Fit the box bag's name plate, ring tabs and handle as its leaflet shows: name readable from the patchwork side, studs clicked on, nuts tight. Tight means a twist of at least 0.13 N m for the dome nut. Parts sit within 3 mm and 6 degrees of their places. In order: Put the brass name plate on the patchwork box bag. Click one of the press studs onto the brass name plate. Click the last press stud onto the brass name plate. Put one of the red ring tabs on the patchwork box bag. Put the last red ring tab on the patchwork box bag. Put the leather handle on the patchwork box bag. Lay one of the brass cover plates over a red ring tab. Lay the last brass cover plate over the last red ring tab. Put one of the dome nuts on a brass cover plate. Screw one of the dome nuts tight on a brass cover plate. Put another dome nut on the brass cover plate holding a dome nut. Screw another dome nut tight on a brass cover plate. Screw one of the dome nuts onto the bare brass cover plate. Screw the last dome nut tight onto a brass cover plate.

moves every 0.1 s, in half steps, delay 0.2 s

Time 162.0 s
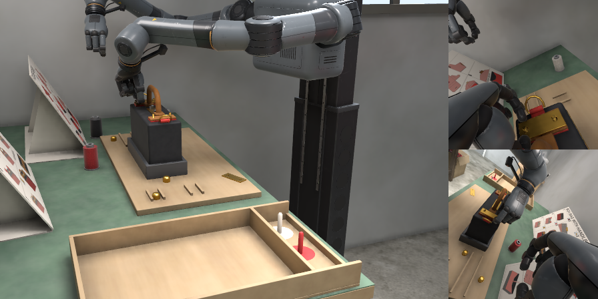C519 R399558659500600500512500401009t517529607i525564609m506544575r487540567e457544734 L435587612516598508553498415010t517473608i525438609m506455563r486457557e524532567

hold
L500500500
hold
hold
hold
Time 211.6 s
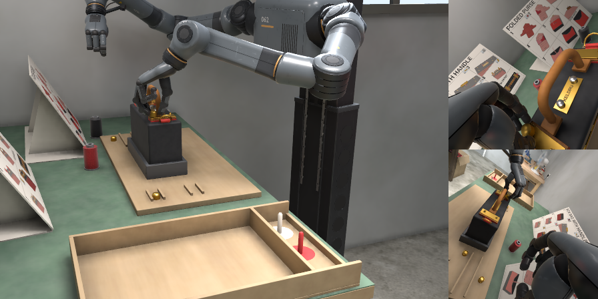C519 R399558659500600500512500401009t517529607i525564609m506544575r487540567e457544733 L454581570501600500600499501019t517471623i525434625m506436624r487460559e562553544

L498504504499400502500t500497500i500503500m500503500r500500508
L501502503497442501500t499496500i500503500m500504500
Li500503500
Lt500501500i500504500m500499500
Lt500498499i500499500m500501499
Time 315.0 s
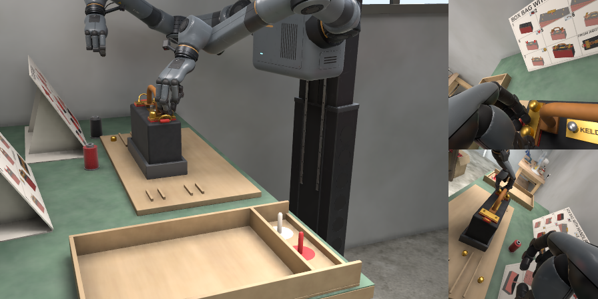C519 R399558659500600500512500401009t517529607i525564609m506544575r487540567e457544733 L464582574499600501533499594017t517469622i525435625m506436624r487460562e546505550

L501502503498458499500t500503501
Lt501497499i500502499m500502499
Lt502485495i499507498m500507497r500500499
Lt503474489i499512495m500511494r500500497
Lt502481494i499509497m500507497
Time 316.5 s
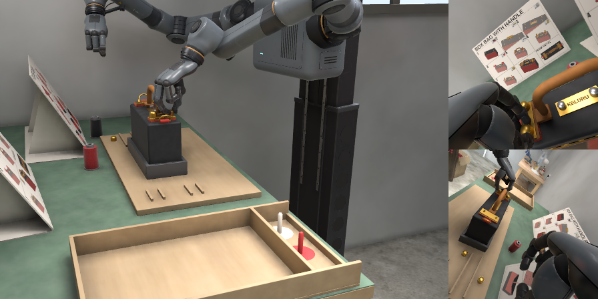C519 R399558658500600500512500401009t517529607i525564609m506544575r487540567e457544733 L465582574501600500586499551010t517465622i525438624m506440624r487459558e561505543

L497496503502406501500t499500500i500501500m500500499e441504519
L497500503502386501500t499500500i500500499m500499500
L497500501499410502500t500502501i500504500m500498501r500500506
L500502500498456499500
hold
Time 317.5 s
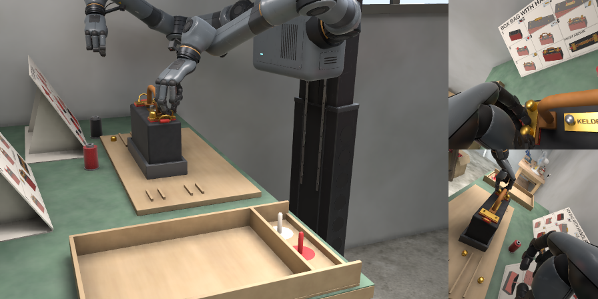C519 R399558659500600500512500401009t517529607i525564609m506544575r487540567e457544733 L464582574500600500555500583012t517467623i525438625m506437624r487460566e551505547

L501500498500524500500i499510497m500509497r500500497e519494491
L502506496500570500500t501489497i500504499m500508497r500500497
L502508496500578500500t500495499i500503500m500506498r500500497
L503510497500542500500t500496499i500501500m500504499r500499498
Lt499495498i500502499m500504498
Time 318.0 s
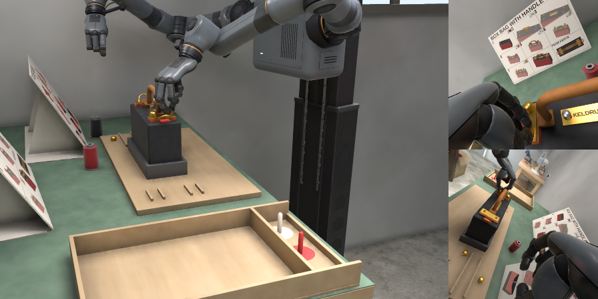C519 R399558659500600500512500401009t517529607i525564609m506544575r487540567e457544733 L464581575500600500574500568002t518460621i524443623m506439624r487460561e556504544

Lt499494498i500503499m500505498
L499510497501500498500t499493498r500499499
Lt500492497i500504499m500506497
Lt500491497r500499498
L499502497500500500500
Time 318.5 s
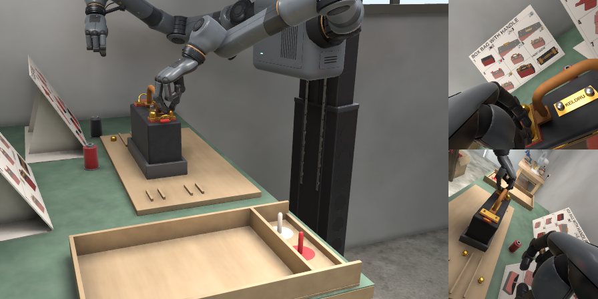C519 R399558659500600500512500401009t517529607i525564609m506544575r487540567e457544733 L464581575499600500585501553002t519459621i525442623m506439624r487458559e561505543

hold
hold
hold
L500500500
hold
hold
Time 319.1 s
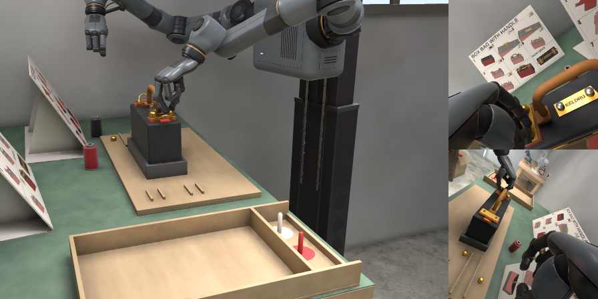C519 R399558659500600500512500401009t517529607i525564609m506544575r487540567e457544733 L464581575499600500585501553001t519459621i524442623m506439624r486457557e561505543

hold
hold
L501508498501548498500t499493497i500503499m500505498
L502512496499582497500t499501500i500499500m500501499r500501503
L502512496500518500500t498510501i501492501m500497500r500503507e508504497
L499510497503432499500t497511502i501494501r500501507e460502510
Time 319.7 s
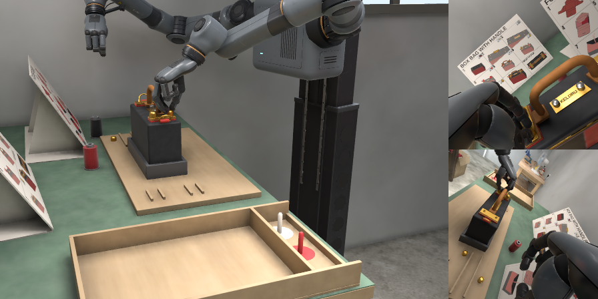C519 R399558659500600500512500401009t517529607i525564609m506544575r487540567e457544733 L465581575500600500595500532002t519459621i524443623m506439624r486457557e564505542

L496510498501392498500t497514503i501494501m500497501r500500506e426504523
L496506500500392500500t498506502m500502501r500500504e418506531
L498502504497434501500t500501501m500504501
L503500503497476501500t500498500m500502500
L504498500t501486496i500506498m500505497r500500499
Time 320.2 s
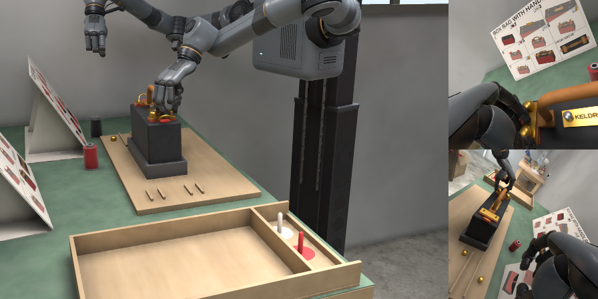C519 R398559659500600500512500401009t517529607i525564609m506544575r487540567e457544733 L464582574500600501558499581019t516472624i525435624m506437625r487459566e553506545

Lt503475491i499512496m500510494r500500497
Lt504470487i499515495m500513493
L497500501500508500500t502479492i499511497m500508496r500500497
L498500499500548500500m500508497r500500497
L501500498500584500500t503478491i499512496m500510496r500500497e567494473
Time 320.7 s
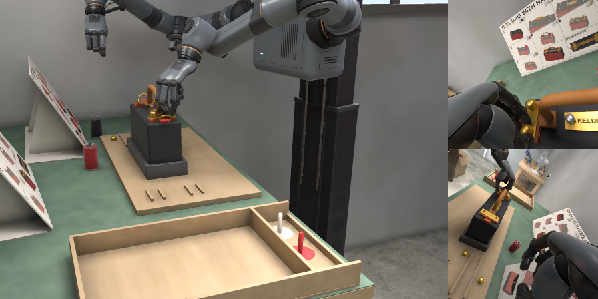C519 R399558659500600500512500401009t517529607i525564609m506544575r487540567e457544733 L465582574500600500555500584009t517465622i525437624m506440623r487460564e551506546

L501500498500564500500t503476489i499514495m500511495r500500497
L500500500500524500500t502475489r500500497
Lt499478491m500508496
Lt499488496i499510497m500506497r500499498
L496502500500500500500t501487496i499508498m500507497
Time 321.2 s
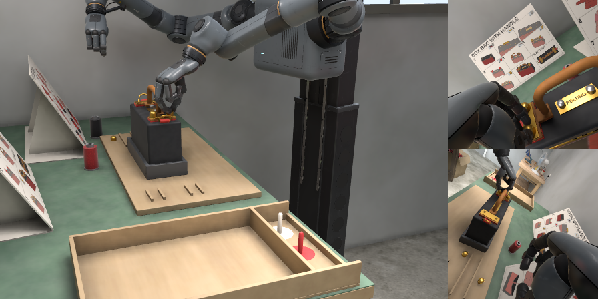C519 R399558659500600500512500401009t517529607i525564609m506544575r487540567e457544733 L465581574499600500585500553001t518458620i525440623m506442623r487460560e561505543

Lt501489496i499507498m500506497
Lt501493498i500504499m500503499r500499500
Lt500498500i500501500m500501500
L497506501500504500500t500502501i500500501m500499500r500500502
L497510501501540498500t500504501i500498500m500498500r500501503
L499514502501582498500t499509502i500495501m500495501r500501505
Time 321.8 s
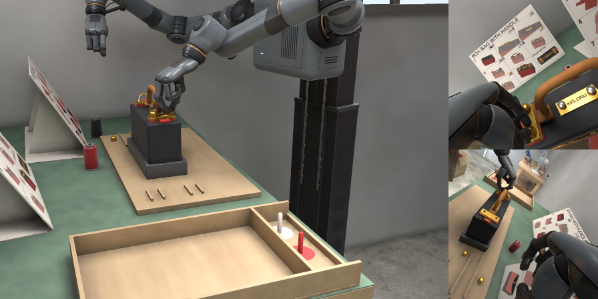C519 R399558659500600500512500401009t517529607i525564609m506544575r487540567e457544733 L465580574499600500585501553000t518458621i525441623m506443623r487458558e561505543

L500510504500570500500t499512502i501493501m500492501r500500506e529496494
L499504506500526500500t498513502m500491502r500501505
L495500502500468500500t499509501i500496500
L497498501502420501500t500504500i500498500e457506511
L500498500502394501500r500500501
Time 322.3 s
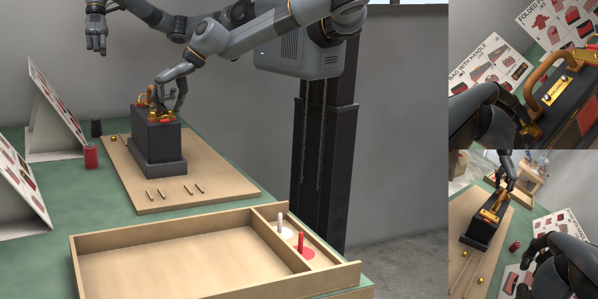C519 R399558658500600500512500401009t517529607i525564609m506544575r487540567e457544733 L465581574500600500599500513018t517469623i525435625m506435624r487459565e567504541

R501498498 L500498500500386500500e415500532
L500500500500384500500i500501500
L497502501498384499500e407506550
L497502501498384499500
L499500502498386499500
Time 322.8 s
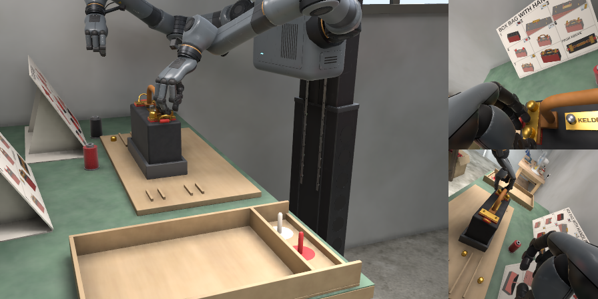C519 R399558659500600500512500401009t517529607i525564609m506544575r487540567e457544733 L464581574499600501548499588023t517473623i525433625m506434625r487460567e550506547

L501500503499420497500e447516540
L501500503499466497500
hold
L503500499500500500500
R502500501 L500498500i500501500m500501500
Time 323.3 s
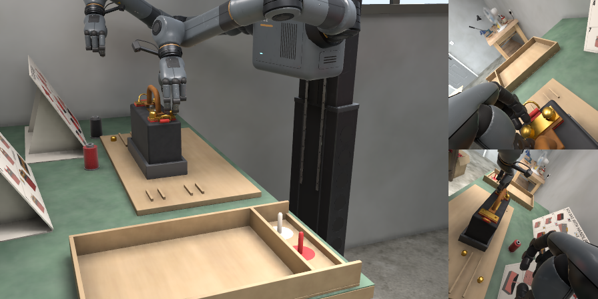C519 R398558659500600500512500401009t517529607i525564609m506544575r487540567e457544733 L464581574500600500471500596023t517473623i525434625m506434625r487460567e534509558

L500502500t500498500
L500508500t500501500
L500508500t500496500i500505500m500505500
hold
Li500505500m500505500
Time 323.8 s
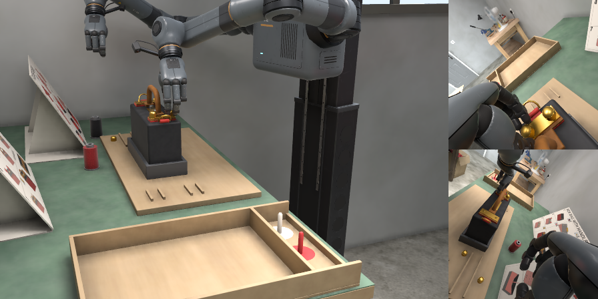C519 R399558659500600500512500401009t517529607i525564609m506544575r487540567e457544733 L464582574500600500471500596021t517472623i525435625m506435625r487460567e533510558

Lt500497501i500501500m500505500
Lt500497501m500505500
Lt500496500m500500499
Lt501491497i499508498m500505498r500500499
Lt502480492i499514495m500510494r500500497
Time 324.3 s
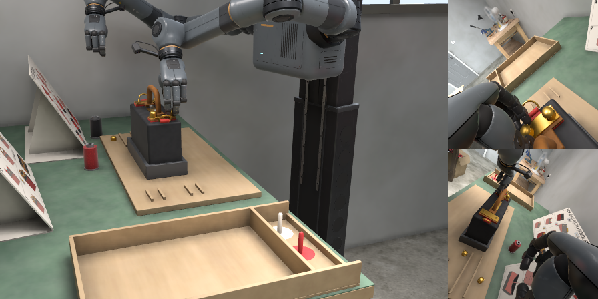C519 R399558658500600500512500401009t517529607i525564609m506544575r487540567e457544733 L464582574500600500471500596014t517469624i525437625m506440625r487460567e533510558

Lt504471487i498520493m500516492
Lr500500497
Lt504471487i498520492m500515493r500500497
L500498500502502501500r500500497
L500500500502506501500r500500497
L499500502500512500500
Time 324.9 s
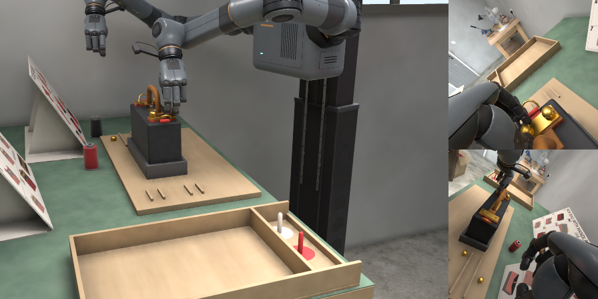C519 R399558659500600500512500401009t517529607i525564609m506544575r487540567e457544733 L464583574500600499471501596010t517466623i525438625m506442624r487460562e533510558

L499498502500516500500t503471487m500514493r500500497
L500500500500500500500
hold
Li498521492r500499498
hold
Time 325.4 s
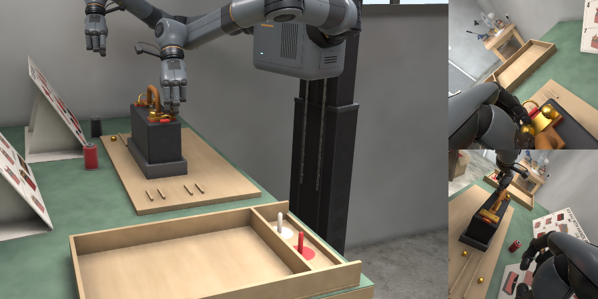C519 R399558659500600500512500401009t517529607i525564609m506544575r487540567e457544733 L464583574500600498475502597010t517466623i525438625m506443624r487460558e534510557

hold
Lt503473488i498520492m500512494r500499499
Lt501486495i499510497m500506497r500499500
Lt500501500i500499500m500501500r500500501
Lm500499500r500501501
Lt500501500i500498500m500498500
Lt500501500i500497500m500498500
Lt500503500i500496500m500497500
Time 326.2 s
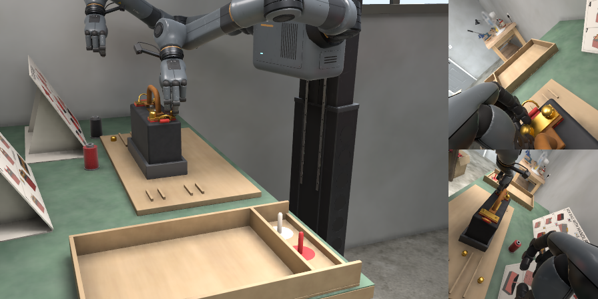C519 R399558659500600500512500401009t517529607i525564609m506544575r487540567e457544733 L464583574500600499475501597013t517469623i525437626m506442624r487459557e534510557

Lt500505500m500493500r500501504
Lt500504500i500498499m500492500r500501506
Lt500502500i500500499m500494500
Lm500498500r500500505
L500496500m500501500r500500504
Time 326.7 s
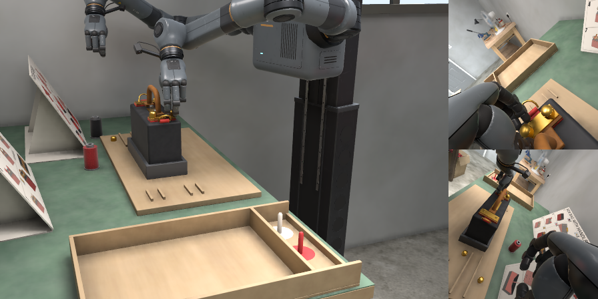C519 R399558659500600500512500401009t517529607i525564609m506544575r487540567e457544733 L464583574500600499475501597023t517473623i525433625m506433624r487460562e534510557

L500492500
L500492500500498500500
L500496500502496501500
L499500502502496501500
L497502501502496501500
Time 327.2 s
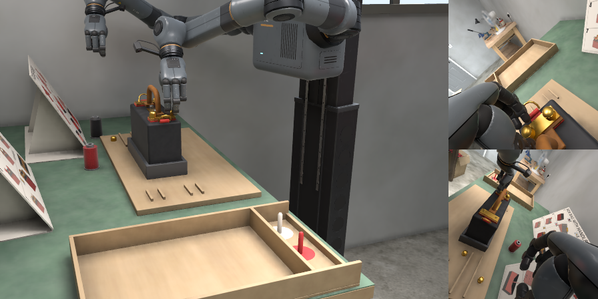C519 R399558659500600500512500401009t517529607i525564609m506544575r487540567e457544733 L464581574500600499474501597023t517473623i525433625m506434624r487460566e534509557

L498500499502496501500
hold
hold
L502500501
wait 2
L502502501
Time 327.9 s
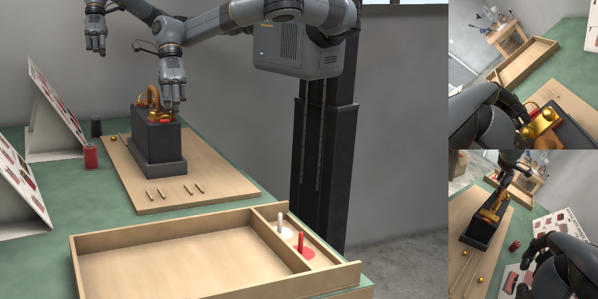C519 R399558659500600500512500401009t517529607i525564609m506544575r487540567e457544733 L464582574499600501471499596023t517473623i525433625m506434624r487460567e534510557

hold
hold
L500502500
L501504498499500497500t500498500i500501500
L499506497t500492498i500504499m500503499r500499499
Lt500496500i500505500m500504500r500499500
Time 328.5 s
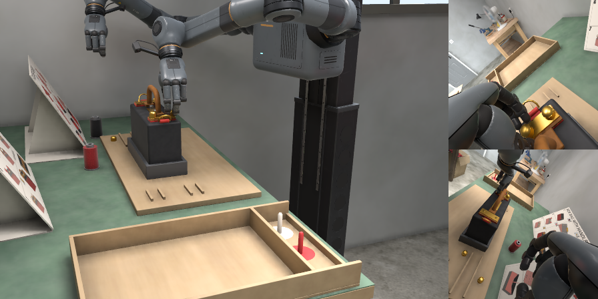C519 R399558659500600500512500401009t517529607i525564609m506544575r487540567e457544733 L464582574499600501471499596023t517473623i525433625m506434624r487460567e534510557

Lt500497500
Lt500504501i500500501m500499501r500500501
Lt501492498i500503499m500504498r500500499
Lt502480493i499509497m500509496r500500497
Lt504469487i499516494m500516493
Lr500500497
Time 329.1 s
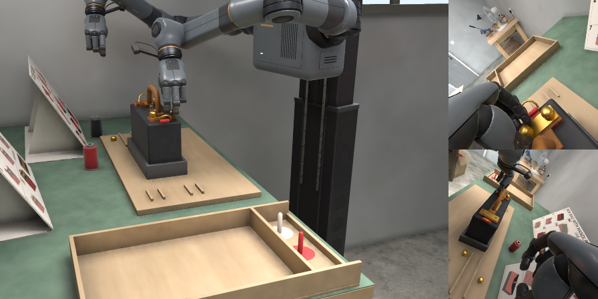C519 R399558659500600500512500401009t517529607i525564609m506544575r487540567e457544733 L464583574500600500471500596017t517469623i525437625m506435625r487459566e533511558

L500500500500502500500r500500497
L502500501500520500500
L502500501500538500500r500500497
L499500502502544501500t503472488r500500497
L497498501502546501500e529486480
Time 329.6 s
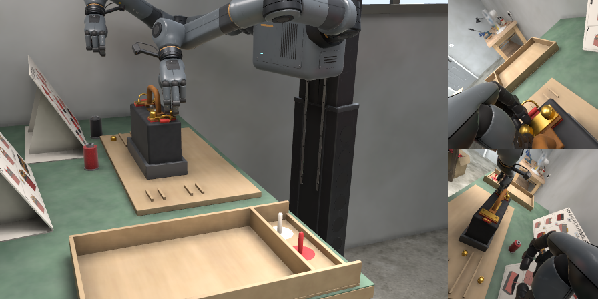C519 R399558659500600500512500401009t517529607i525564609m506544575r487540567e457544733 L464583574501600499477501597013t518467623i525437625m506436624r487459562e534510557

L497500501502548501500r500499497
L497500503502546501500
L496500500502530501500m500501500
Lm500500501r500499499
hold
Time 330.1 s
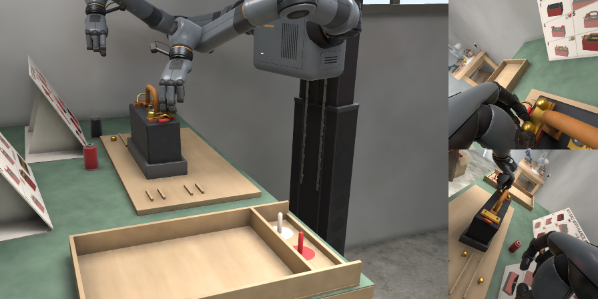C519 R399558659500600500512500401009t517529607i525564609m506544575r487540567e457544733 L465582574501600498518502598006t518463622i526430626m506450618r487458557e541507552

Lt504477489i498525492m500503499
L497500501500500500500i498526492m500503499
Lt505477490m500503499
Lt506478490i498525492m500503499
Lt505479490m500505498
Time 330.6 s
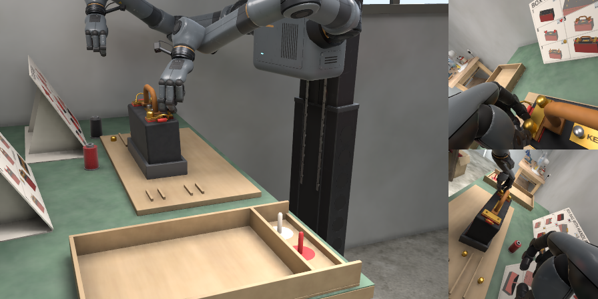C519 R399558659500600500512500401009t517529607i525564609m506544575r487540567e457544733 L465582574501600498522502598001t515459620i525432626m506450619r486457556e542507551

Lt505481491
L496500505500500500500 B500500500
hold
hold
Lt503487493i499514494
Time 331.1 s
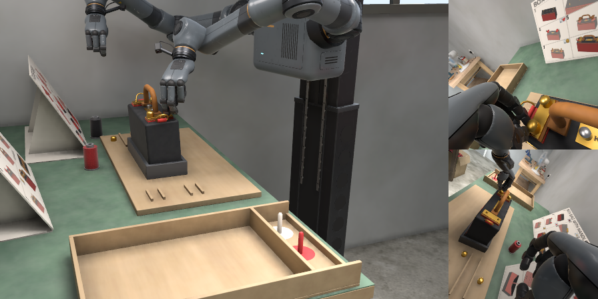C519 R399558658500600500512500401009t517529607i525564609m506544575r487540567e457544733 L466582572501600497521503598000t516453619i525440625m506448620r486457556e543507551

hold
Lt501491495
Lt500497497i499509496m500501499r500500501
Lt499512503i500499500m500493502r500501505
Lt498525506i501490502m500486504r500504507
Lt497529506i501488502m500485504r500503507
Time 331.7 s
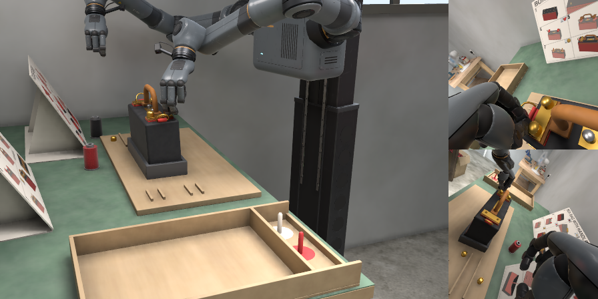C519 R399558658500600500512500401009t517529607i525564609m506544575r487540567e457544733 L466582572501600497521503598000t519447616i524443624m506449620r486457557e543507551

Lt498533507r500500506
Lt501530505r500499504
Lt504521504i500499500
Lt501502501i500501500
L500496500t500492500
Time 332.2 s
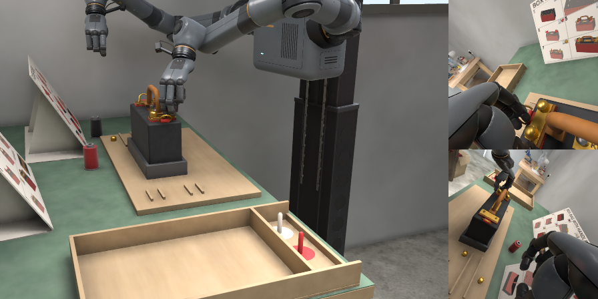C519 R399558659500600500512500401009t517529607i525564609m506544575r487540567e457544733 L465582573501600497522502597032t516481623i525431626m506433624r487460566e543507551

R504498495 L499490502502502501500t500489499i500501499
L496492505502516501500
L492500507503536499500t500496500
L491504509504546500500i500501500
R500498500 L492502507504546502500t500498501
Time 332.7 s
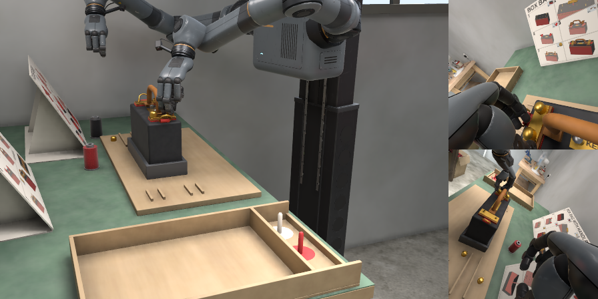C519 R399559658500600500512500401009t517529607i525564609m506544575r487540567e457544733 L464581575501600499535501594025t516475623i525433625m506433624r487460567e545507550

R502498501 L496502505502530501500
L499500502502512501500
L499500502
hold
hold
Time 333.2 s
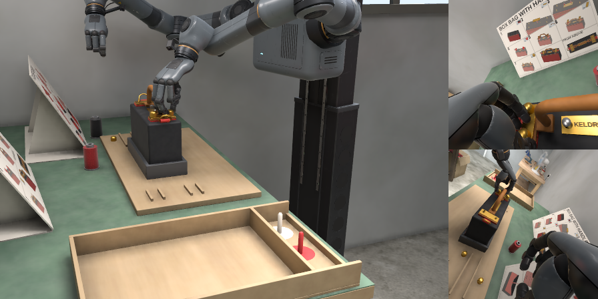C519 R399558658500600500512500401009t517529607i525564609m506544575r487540567e457544733 L463582575500600501556499583023t516473624i525434625m506433624r487460567e549507547

hold
L508502497498498499500t500497500i500502500e502494501
L513504495t500496500i500504500m500503500e504494500
L509504495499498502500t500494500i499506500m500505500
Lt500494500i499506500
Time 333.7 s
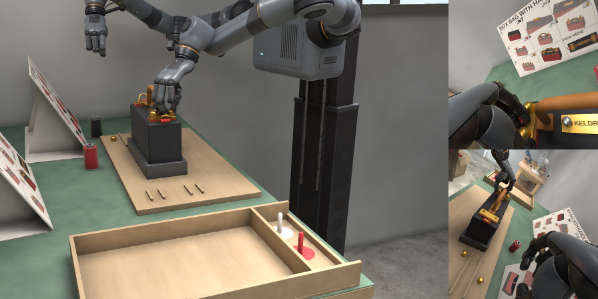C519 R399559658500600500512500401009t517529607i525564609m506544575r487540567e457544733 L464582575501600500555499583021t517471624i525434625m506433624r487460567e550507547

R500500500 Lt500494500i499506500m500505500
Lt500499499i500501499m500505500
Lt502487496i499507497m500505498r500500499
Lt503475490i499513495m500509495r500500497
Lt504466484i499518493m500513492
Lt504468485m500513493r500500497
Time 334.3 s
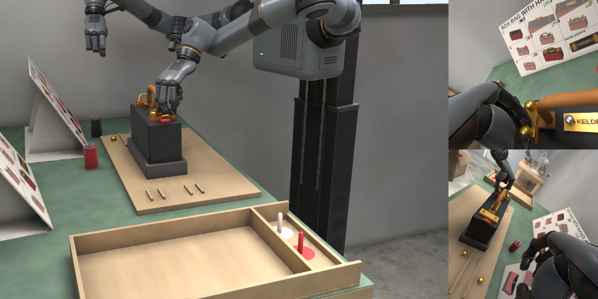C519 R399559658500600500512500401009t517529607i525564609m506544575r487540567e457544733 L464583575500600500554500584012t516467624i525439625m506439625r487460567e550507547

Lr500500497
L501500498501504498500t505469486m500514493r500500497
L501500498501520498500r500500497
L501500498498536499500
L501500498500544500500r500500497
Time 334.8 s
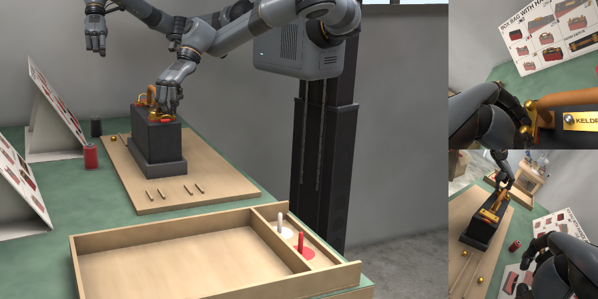C519 R399558658500600500512500401009t517529607i525564609m506544575r487540567e457544733 L464583575500600500555500583009t516465623i525440625m506439624r487460562e551507546

L500500500501546498500e534494487
L500500500501546498500
L500500500500546500500t500469485m500511494r500499498
L499500502500546500500
L499500502501548498500t497469485m500509495
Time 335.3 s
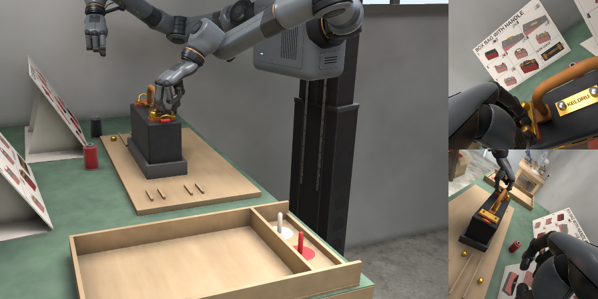C519 R399558658500600500512500401009t517529607i525564609m506544575r487540567e457544733 L465583574500600500583500556008t521466624i525440625m506442623r487460558e559506543

L499500502501548498500r500498499
L499500502500544500500e518488499
L499500502500528500500t496469486
hold
L498500504t495470486
